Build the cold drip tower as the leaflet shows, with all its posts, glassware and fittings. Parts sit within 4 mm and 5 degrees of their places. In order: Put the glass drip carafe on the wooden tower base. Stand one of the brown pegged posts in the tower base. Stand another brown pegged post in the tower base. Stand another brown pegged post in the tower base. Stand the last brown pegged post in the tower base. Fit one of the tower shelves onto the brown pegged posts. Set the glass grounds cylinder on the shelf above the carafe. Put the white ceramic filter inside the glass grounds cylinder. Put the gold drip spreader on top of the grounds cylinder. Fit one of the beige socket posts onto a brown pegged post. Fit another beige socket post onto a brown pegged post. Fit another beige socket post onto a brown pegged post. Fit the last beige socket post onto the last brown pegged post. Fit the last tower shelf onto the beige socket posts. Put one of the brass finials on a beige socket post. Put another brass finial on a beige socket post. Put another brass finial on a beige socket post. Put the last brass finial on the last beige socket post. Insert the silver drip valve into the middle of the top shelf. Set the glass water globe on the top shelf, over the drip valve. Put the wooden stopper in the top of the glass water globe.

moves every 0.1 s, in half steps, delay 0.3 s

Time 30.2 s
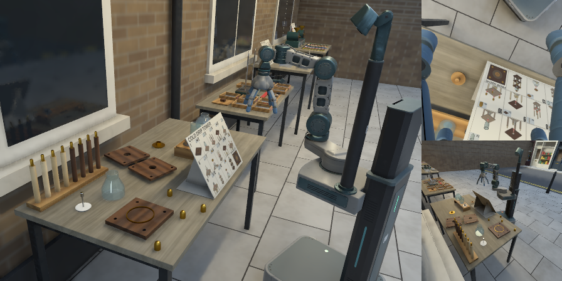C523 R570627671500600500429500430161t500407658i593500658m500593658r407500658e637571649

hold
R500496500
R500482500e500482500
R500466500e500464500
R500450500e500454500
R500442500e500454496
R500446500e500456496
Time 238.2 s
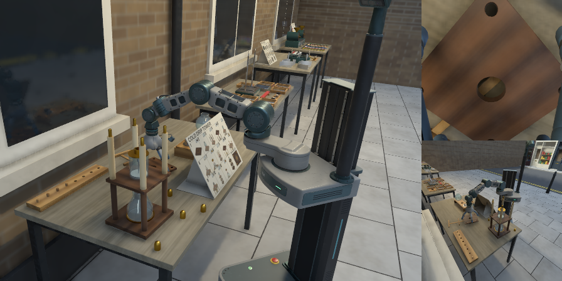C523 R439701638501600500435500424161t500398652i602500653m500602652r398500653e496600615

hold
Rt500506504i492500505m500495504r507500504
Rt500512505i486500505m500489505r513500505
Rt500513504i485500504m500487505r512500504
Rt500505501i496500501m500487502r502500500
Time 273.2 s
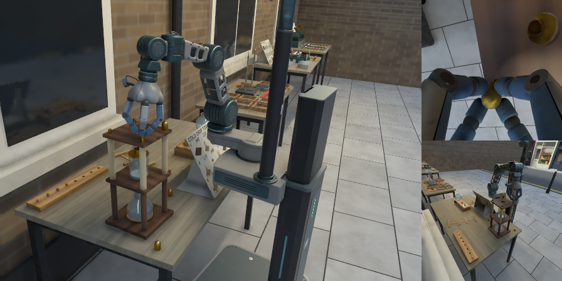C523 R448605515488599488598513516020t500481656i518500657m500519657r480500657e500555577

R502502502i489499495m499490495r511499495
R502504502i489499495m499490495r511499495
Ri489499495m499490495r511499495
R500504500t500505498i489499495m499490495r511499495
R500508500i490499495m499490495r511499495
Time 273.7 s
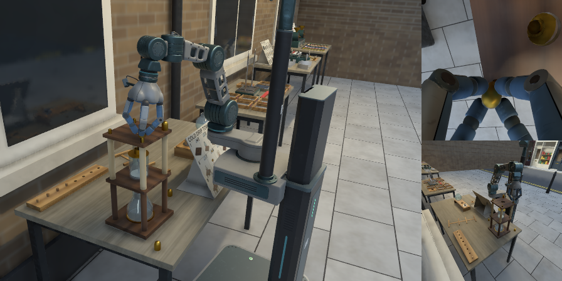C523 R449606515488599488598513516020t500481657i518500657m500519657r480500657e500555578

R502510500i490499495m499490495r511499495e498510498
R502510500i489499495m499490495r511499495
R500510500i489498495m499490495r511499495
R500510500i490498495m499490495r511498495
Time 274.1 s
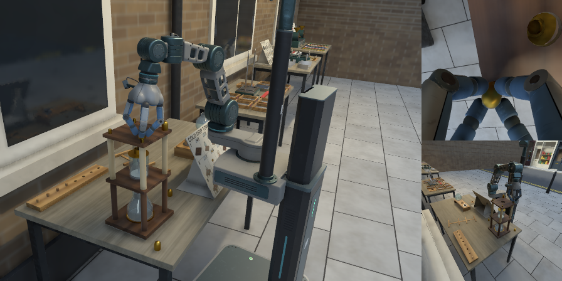C523 R449607515488599488598513516019t500481657i518500657m500519657r480500657e500556578

R500510500i490498495m499490495r511498495
R500510502i490498495m499490495r511498495
R500508502i490498495m499490495r511498495
Ri490498495m499490495r511498495
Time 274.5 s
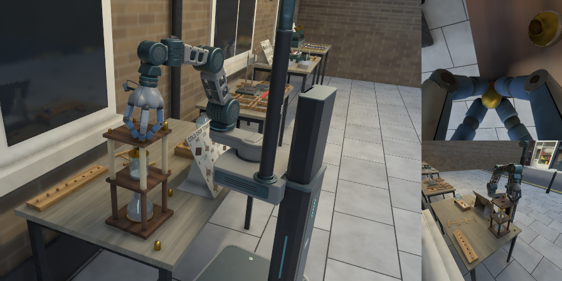C523 R449610515488599488598514516019t500481657i518500657m500519657r480500657e500557578

Ri490498495m499490495r511498495
Ri490498495m499490495r511498495
Ri490498495m499490495r511498495
R500502500t500503498i492499496m499493496r508499496
Rt500501500i497500499m500498499r503500499
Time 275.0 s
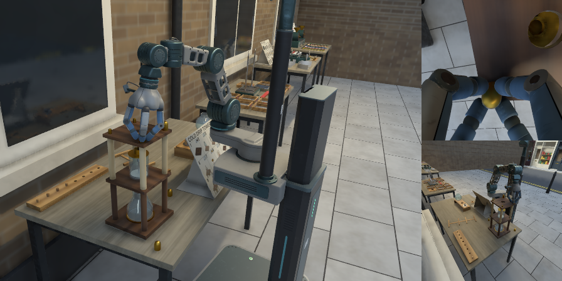C523 R449610515488599488598514516021t500480657i519500657m500520656r480500657e500557579

Rt500499500i501500500m500501500r499500500
Rt500497500i503500500m500503500r497500500
Rt500495500i505500500m500505500r495500500
Rt500493500i508500500m500507500r493500500
Rm500505501r495500501
hold
Rt500499501
hold
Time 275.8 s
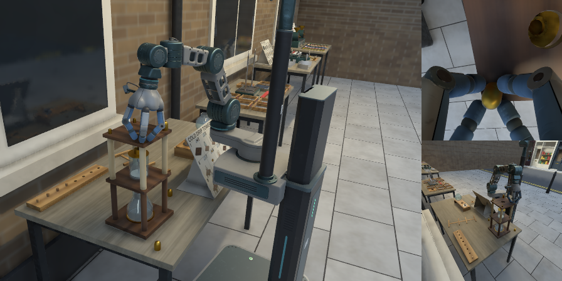C523 R449611515488599488598513516033t500474657i525500657m500526657r474500657e500557579

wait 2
R500482500t500498500i502500500m500502500r498500500
R500464500
R502458500
R502462500500502500500
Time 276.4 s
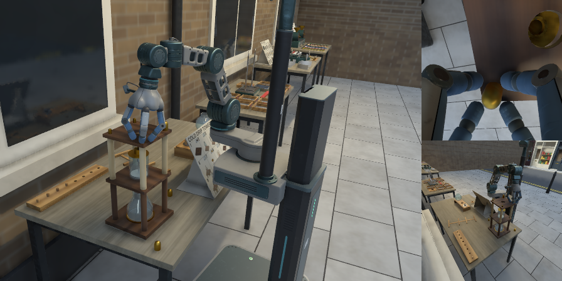C523 R449611515488599488598513516037t500472658i528500657m500527657r472500658e500557579

R502464502502504500500
R502466502502506498500
R502468500
R506472504502506498500e535480463
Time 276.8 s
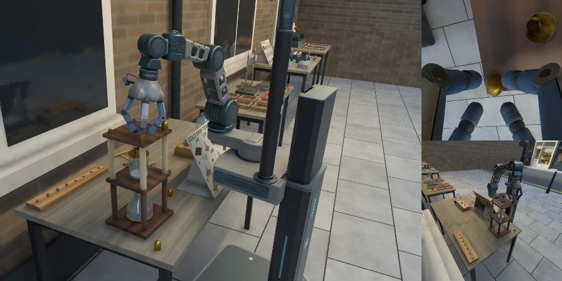C523 R449602515488598487598513515040t500470658i530500657m500529657r471500658e501553576

R515478507502508498500e554484458
R524484506502508498500e557490461
R525484510504508496500e551494468
R523484514504508496500
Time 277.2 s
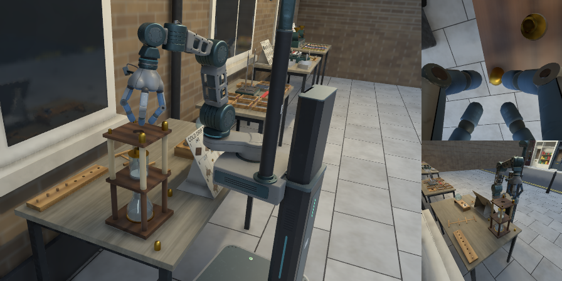C523 R449594516490599488599512510040t500470658i530500657m500529657r471500658e507549569

R542492524507514493500
R569502536509524489500
R589522540511530489500
R591544534511534489500
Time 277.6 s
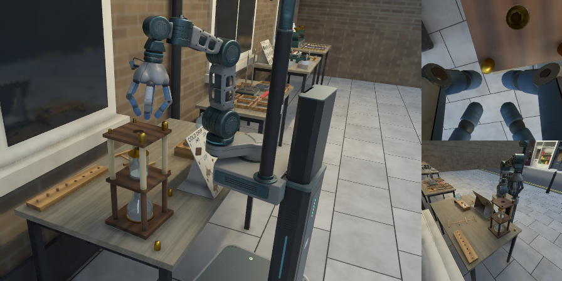C523 R455590518491599491599509505040t500470658i530500657m500529657r471500658e516548566

R581564517507536491500
R568580500505538492500e553514512
R555590487502538496500e542512504
R544594476502538498500e530506497
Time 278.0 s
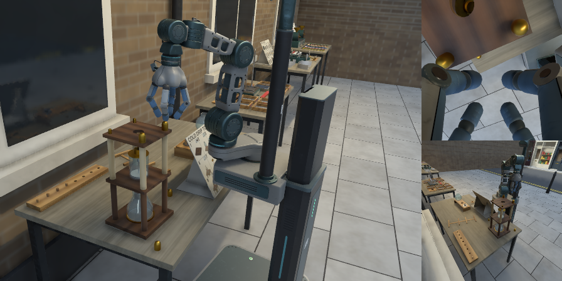C523 R473597525498600498598502483040t500470658i530500657m500529657r471500658e530549571

R531594468500538500500e517500487
R523594464500538500500e506496476
R515594463500538500500e497494468
R509594463498538500500
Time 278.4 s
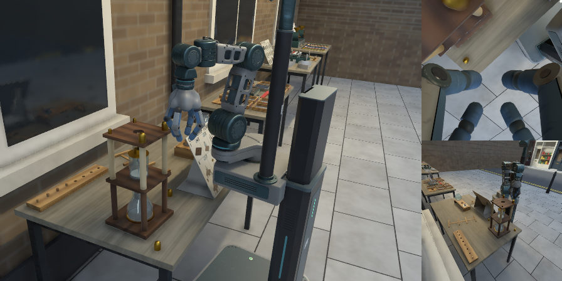C523 R484616522500600500590500456040t500470658i530500657m500529657r471500658e537551570

R501594462498538500500
R493594463498538500500
R481596464498538502500
R469596465500538502500
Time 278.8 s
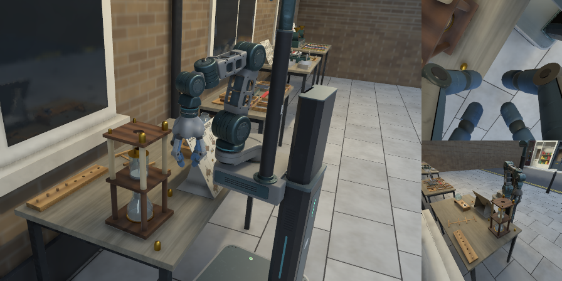C523 R487636514500600500574500433040t500470658i530500657m500529657r471500658e534549561

R457594464500538502500
R449594466502538502500
R445594465504536504500
R445592465506534504500
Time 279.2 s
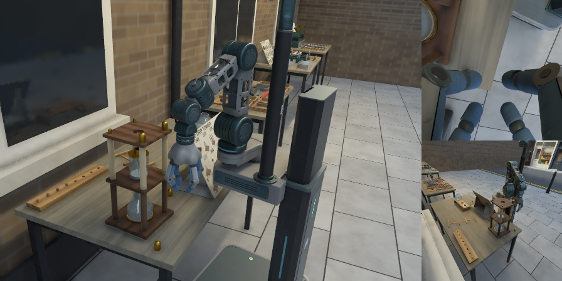C523 R482656507501600501553501415040t500470658i530500657m500529657r471500658e520549545

R447590465506530504500
R447588467504528504500
R456572474502522504500
R467552481500514504500
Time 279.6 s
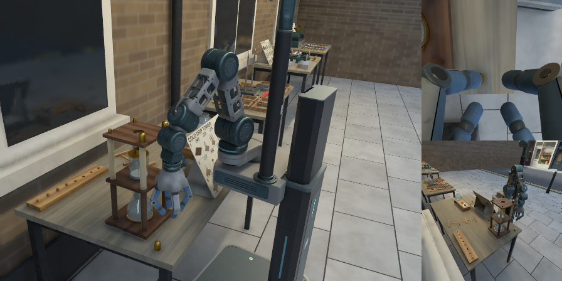C523 R472676499500600505529505404040t500470658i530500657m500529657r471500658e503558527

R481528490498508504500
R490510497
hold
hold
